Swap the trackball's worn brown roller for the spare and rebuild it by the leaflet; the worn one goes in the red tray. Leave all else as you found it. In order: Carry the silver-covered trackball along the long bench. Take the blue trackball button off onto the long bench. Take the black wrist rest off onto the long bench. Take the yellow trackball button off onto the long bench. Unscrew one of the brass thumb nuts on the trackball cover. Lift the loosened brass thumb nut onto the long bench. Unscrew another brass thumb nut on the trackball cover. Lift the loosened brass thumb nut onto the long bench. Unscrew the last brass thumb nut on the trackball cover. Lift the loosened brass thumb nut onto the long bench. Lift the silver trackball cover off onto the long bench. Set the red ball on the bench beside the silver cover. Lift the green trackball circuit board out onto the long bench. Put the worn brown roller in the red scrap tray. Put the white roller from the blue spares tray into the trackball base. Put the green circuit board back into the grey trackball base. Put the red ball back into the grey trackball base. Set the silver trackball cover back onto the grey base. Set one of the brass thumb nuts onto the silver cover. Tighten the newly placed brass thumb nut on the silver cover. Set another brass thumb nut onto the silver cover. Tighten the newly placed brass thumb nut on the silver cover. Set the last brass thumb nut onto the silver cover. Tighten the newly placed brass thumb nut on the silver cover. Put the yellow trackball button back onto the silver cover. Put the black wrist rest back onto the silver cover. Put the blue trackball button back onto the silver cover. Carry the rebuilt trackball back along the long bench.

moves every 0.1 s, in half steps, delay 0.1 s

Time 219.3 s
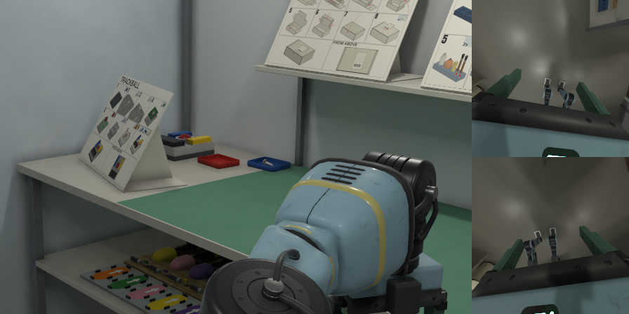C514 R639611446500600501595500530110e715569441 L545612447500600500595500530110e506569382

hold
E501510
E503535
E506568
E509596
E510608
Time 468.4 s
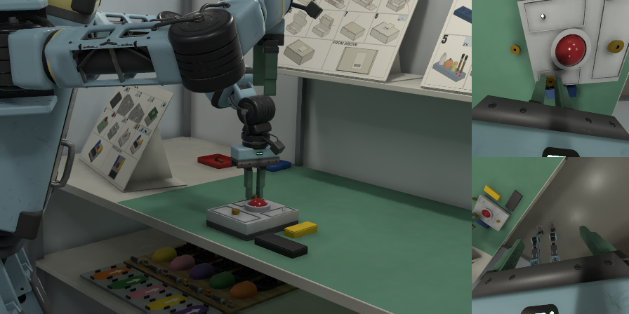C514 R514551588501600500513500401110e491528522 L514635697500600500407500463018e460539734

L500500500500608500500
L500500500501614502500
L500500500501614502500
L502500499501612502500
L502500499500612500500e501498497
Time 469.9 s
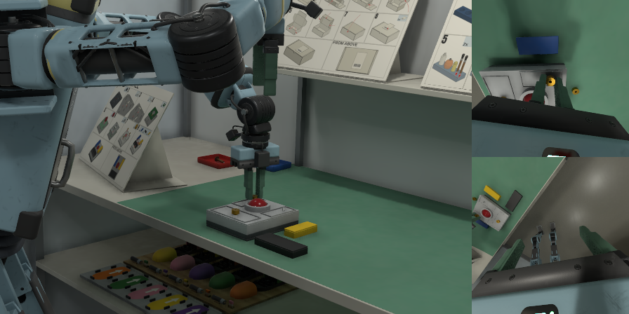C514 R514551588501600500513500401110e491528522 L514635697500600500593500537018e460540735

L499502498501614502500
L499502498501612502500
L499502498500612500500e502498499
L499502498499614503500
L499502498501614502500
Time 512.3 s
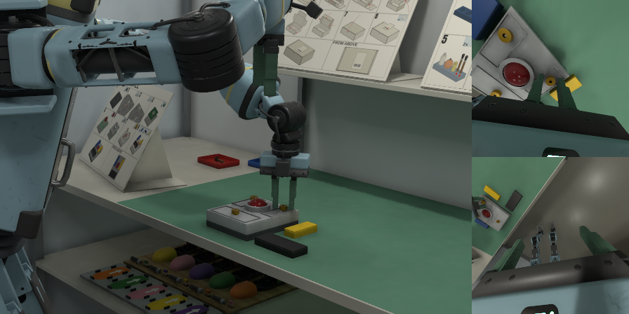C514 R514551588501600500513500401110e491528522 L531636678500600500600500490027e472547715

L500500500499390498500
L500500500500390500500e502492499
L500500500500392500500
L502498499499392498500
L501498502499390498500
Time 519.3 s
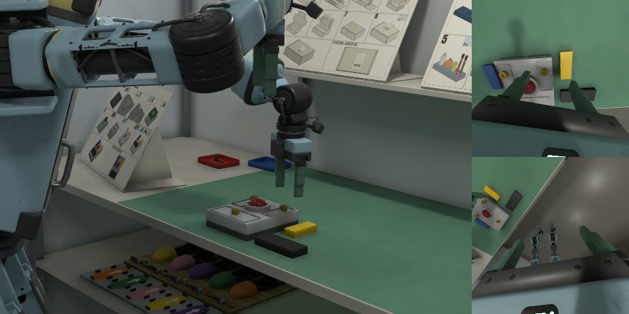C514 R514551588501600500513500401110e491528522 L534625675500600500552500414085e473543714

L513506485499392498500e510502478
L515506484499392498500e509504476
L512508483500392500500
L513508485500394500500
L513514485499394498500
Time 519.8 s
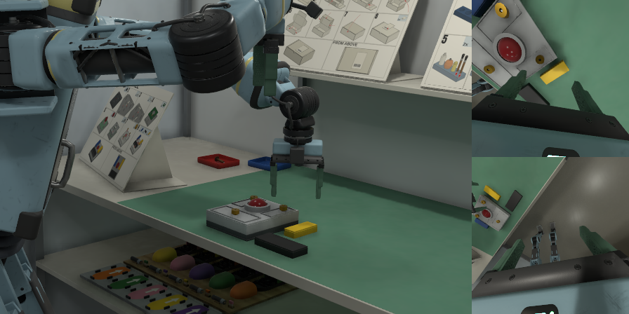C514 R514550588501600500513500401110e491528522 L538627670500600500600500509091e476544706

L513528485499408498500
L509550491500432500500
L504558494500458500500
L504546498
L503526501499496498500
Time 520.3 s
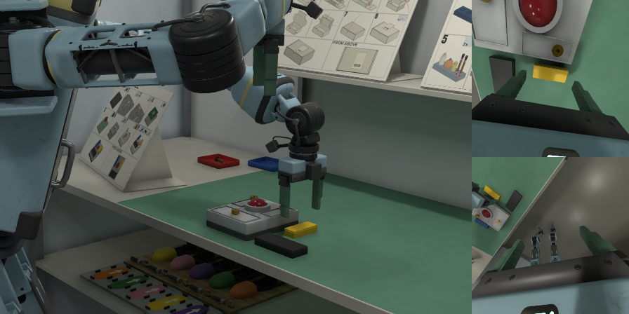C514 R514551588501600500513500401110e491528522 L540636667499600500575501567091e477551699

L500514500
hold
hold
hold
hold
L500512500
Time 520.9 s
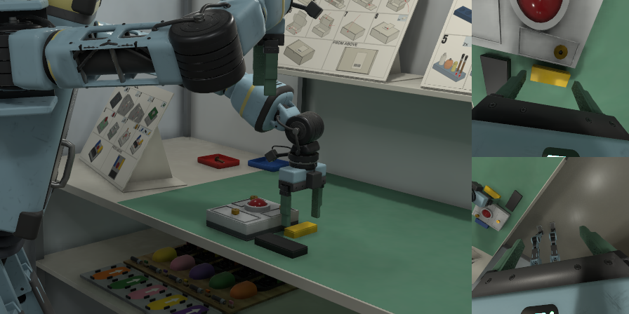C514 R514551588501600500513500401110e491528522 L541640668500600499573500568091e477553698

L499524498
L498528496503502501500
L499522498
L499512498
hold
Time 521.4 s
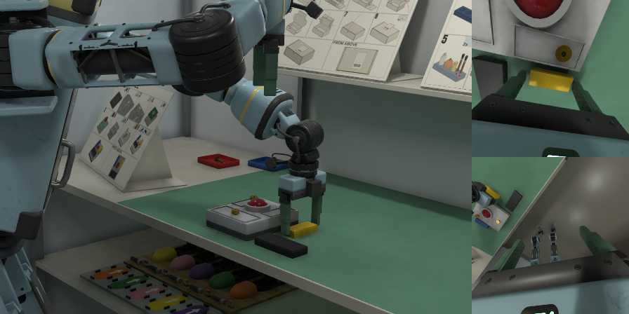C514 R514551588501600500513500401110e491528522 L541645667500600500574500567091e477557695

L501500502
L501500502500500500481
hold
hold
hold
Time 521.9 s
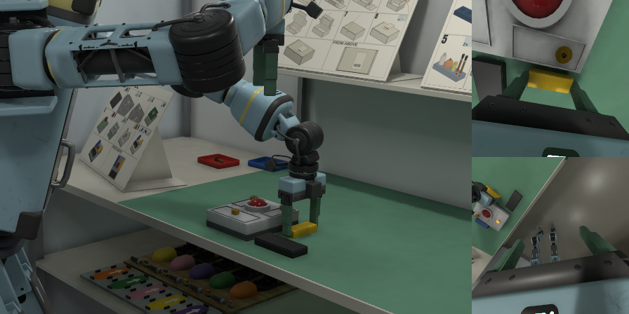C514 R514551588501600500513500401110e491528522 L541646667500600501574500567080e477557695

L500498500
L500484500
L500466500500500500504
L500444500
L496430502
L483428510
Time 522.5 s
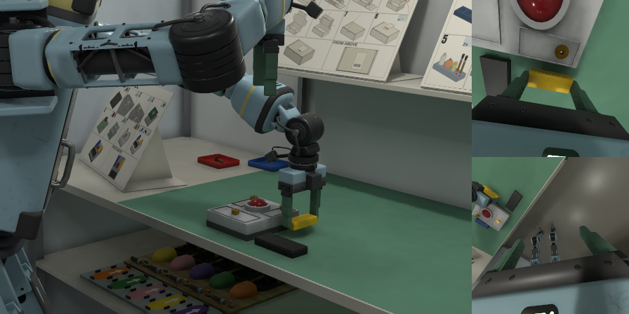C514 R514551588501600500513500401110e491528522 L541637667500600501574499567079e477549700

L467436520498500501500e489442562
L453452531
L446472536
L458504528
L474528516
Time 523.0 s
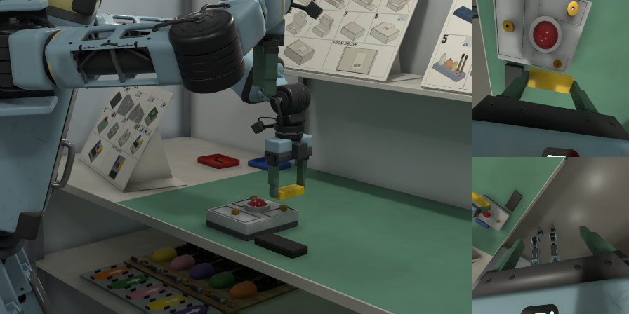C514 R514551588501600500513500401110e491528522 L531624673500600500574500567079e473539715

L487536506
L499526503
L502516499
L500510500
hold
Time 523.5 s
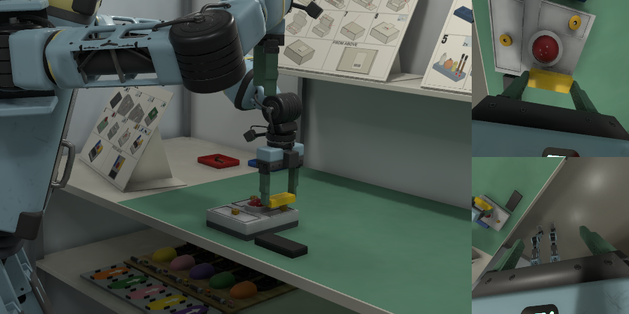C514 R514551588501600500513500401110e491528522 L528630675500600500574500567079e472542717

hold
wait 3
L500510500
L500518500
L497520499
L500518500
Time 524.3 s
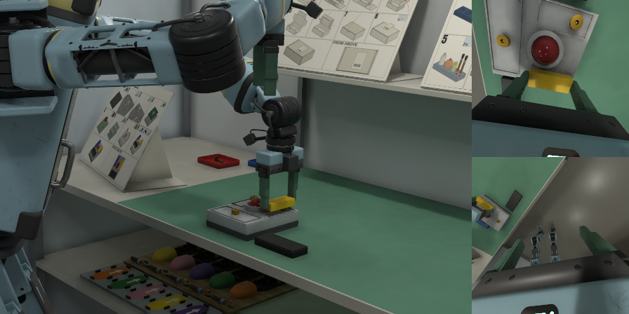C514 R514551588501600500513500401110e491528522 L528633675500600500574500567079e472543716

L500518500
L499516498
hold
hold
L499506498
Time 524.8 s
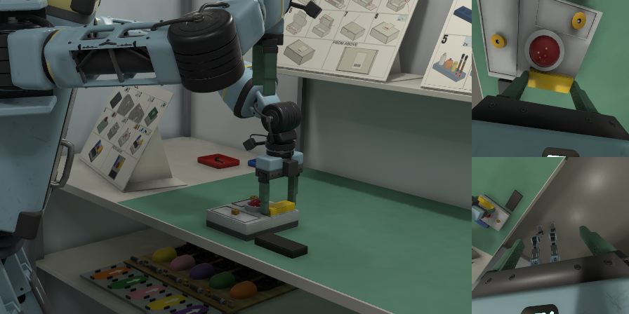C514 R514551588501600500513500401110e491528522 L528635676500600500574500567079e472545716

L499500498
hold
hold
hold
hold
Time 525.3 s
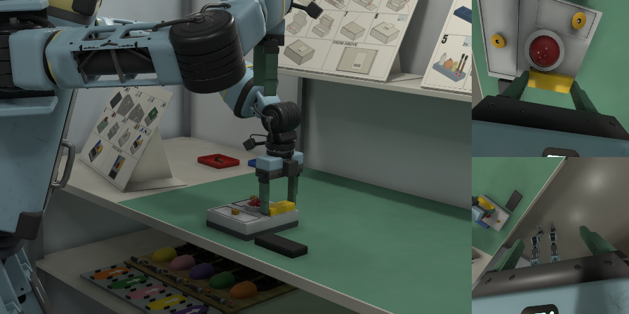C514 R514551588501600500513500401110e491528522 L528635676500600500574500567079e472545716

L499500498500500500510
L499500498500500500509
hold
hold
L501496502
L501478502
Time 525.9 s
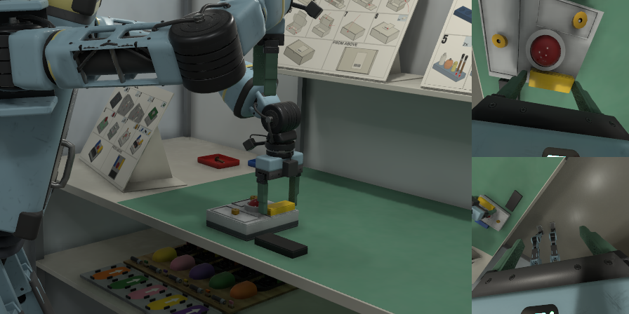C514 R514550588501600500513500401110e491528522 L528635675500600500574500567088e472545716

L499460498
L499452489
L500456476500500500467
L500482447
L500512419
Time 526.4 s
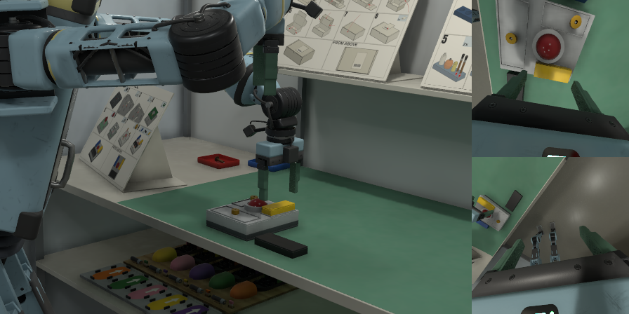C514 R514550588501600500513500401110e491528522 L528626673500600500574500567088e472540717

L499532399500498500500e529518425
L500534390
L498538402
L499540421
L499540454
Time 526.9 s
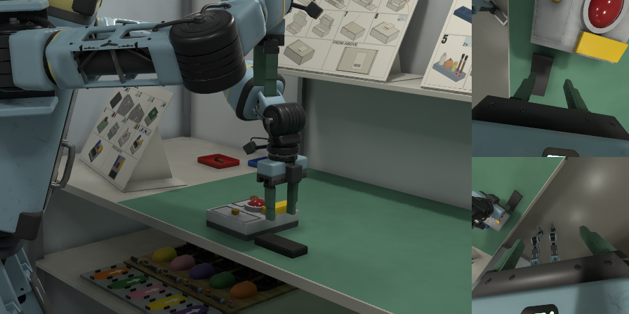C514 R514551588501600500513500401110e491528522 L528633647500600501574500568055e479545698

L501536482
L501522497
L500510500
hold
hold
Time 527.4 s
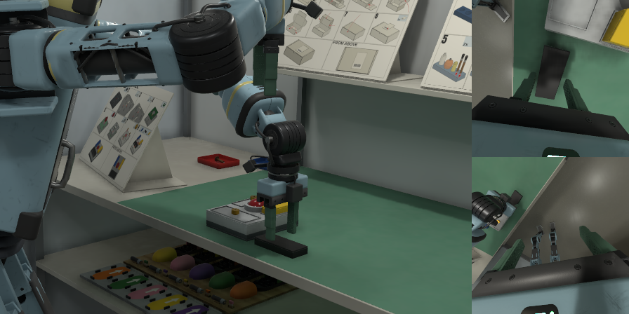C514 R514550588501600500513500401110e491528522 L527640641500600500574500568055e479550691

hold
hold
L500512500
L497522499
L497526499
L500522500500500500484
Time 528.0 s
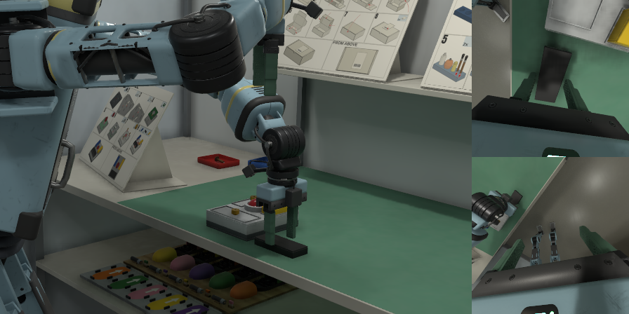C514 R514551588501600500513500401110e491528522 L527643641500600500574500568055e479552690

L498514501
hold
hold
L500498500
L500480500
L500456500
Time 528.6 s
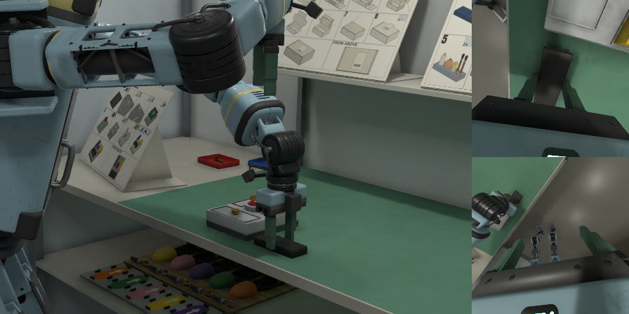C514 R514551588501600500513500401110e491528522 L527645641500600500574500568047e478554689

L499432503
L494420505
L482418519
L467428538
L447452562e479448583
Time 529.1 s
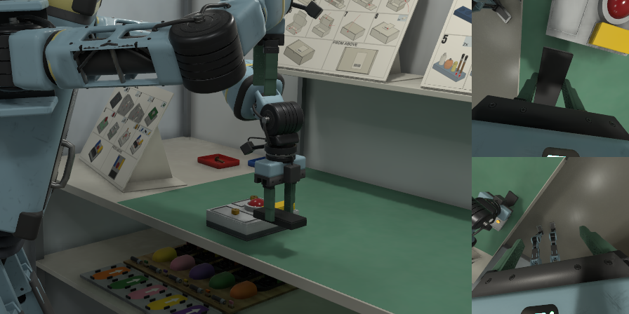C514 R514550588501600500513500401110e491528522 L525628643501600500574499568047e479542697

L431478580
L422496589
L425508586
L443526566
L461538545
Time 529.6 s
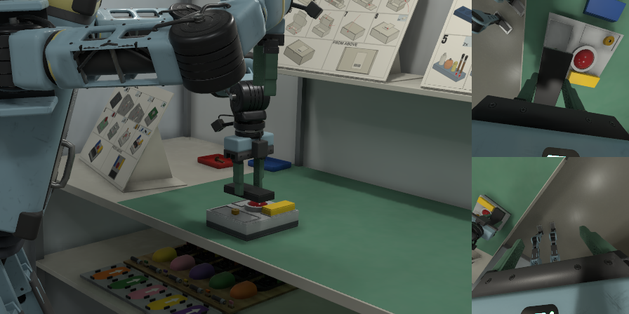C514 R514551589501600500513500401110e491528522 L508621663501600500574500568047e469533722

L481540520
L494536507
L500524500
L500510500
L500502500
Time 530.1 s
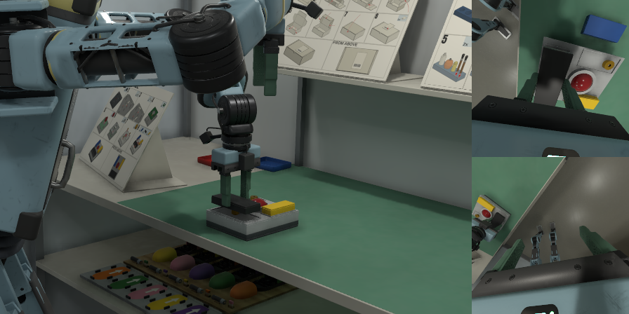C514 R514551588501600500513500401110e491528522 L502630669500600500574500568047e467537726

hold
L500500500500502500500
hold
hold
L501510502
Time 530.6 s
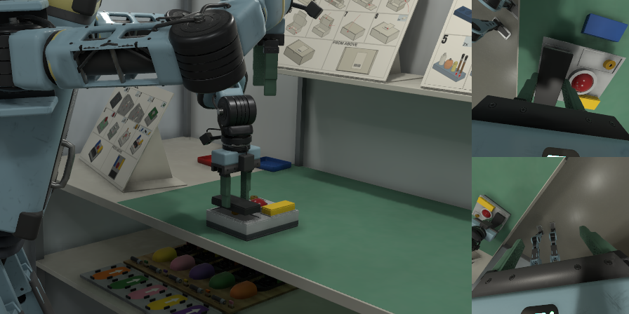C514 R514551588501600500513500401110e491528522 L502631669500600500574500567047e467538726

L501518502
L498520501e504504494
L500516500
L500514500
L500516500
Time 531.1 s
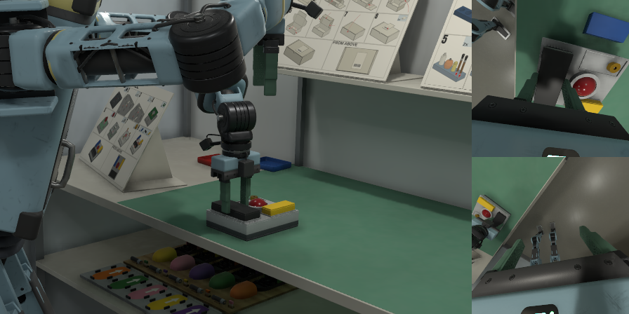C514 R514550588501600500513500401110e491528522 L502635669500600500574500567047e467539725

L500522500
L500528500
L500528500
hold
L500520500
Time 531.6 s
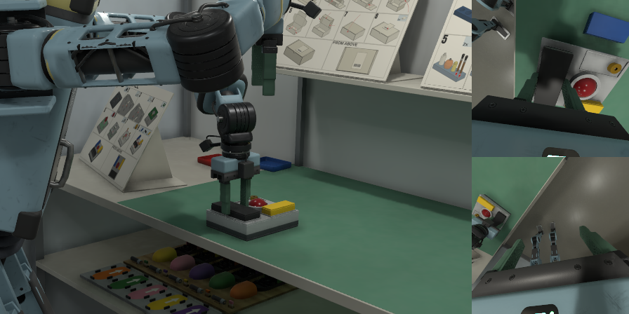C514 R514551588501600500513500401110e491528522 L502635670500600500574500567047e467539725

L500512500
L500506500
L500502500
L500500500
hold
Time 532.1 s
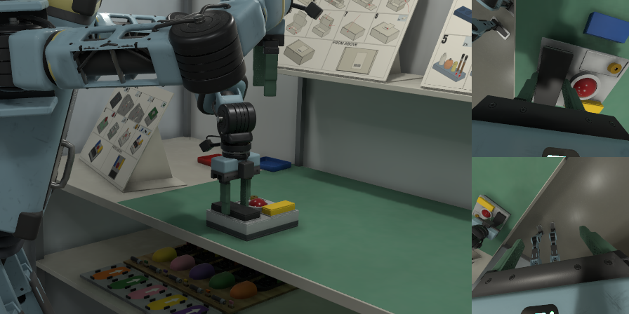C514 R514551588501600500513500401110e491528522 L502635670500600500574500567047e467539725

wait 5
L500502500
hold
hold
L500502500500500500510
L500502500500500500507
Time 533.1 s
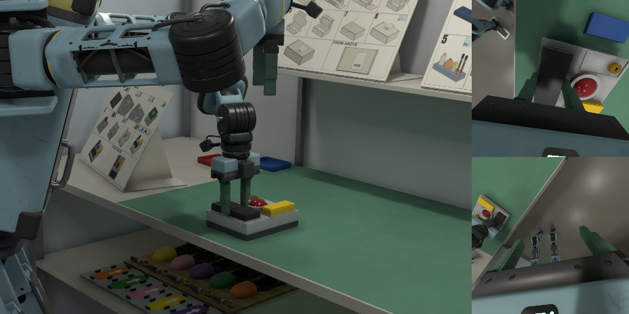C514 R514550588501600500513500401110e491528522 L502635670500600500574500567050e467539725

hold
hold
L500490500
L500472500
L500456500
